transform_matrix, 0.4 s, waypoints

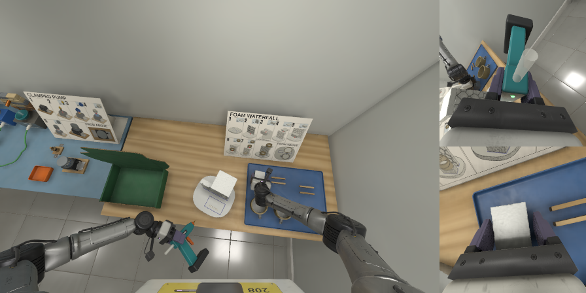R 392 -226 29, 63 -14 -77, -22 -98 0, 71. L 101 172 168, -41 -82 -39, -37 54 -75, 32. Base. Head 0 69. Camera 216 0 983, 36 0 -93, 0 -100 0
right matrix: 0.748 -0.218 0.627 0.392 -0.167 -0.976 -0.140 -0.226 0.642 -0.001 -0.766 0.029; gripper: 0.071
left matrix: -0.831 -0.375 -0.411 0.101 0.162 0.544 -0.823 0.172 0.532 -0.751 -0.392 0.168; gripper: 0.032
base: 0.000 0.000 0.000
head: -0.001 1.201

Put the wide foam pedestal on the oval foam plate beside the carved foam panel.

right matrix: 0.747 -0.221 0.627 0.392 -0.170 -0.975 -0.142 -0.225 0.643 -0.001 -0.766 0.029; gripper: 0.065
left matrix: -0.828 -0.378 -0.413 0.101 0.165 0.540 -0.825 0.172 0.535 -0.752 -0.385 0.169; gripper: 0.000
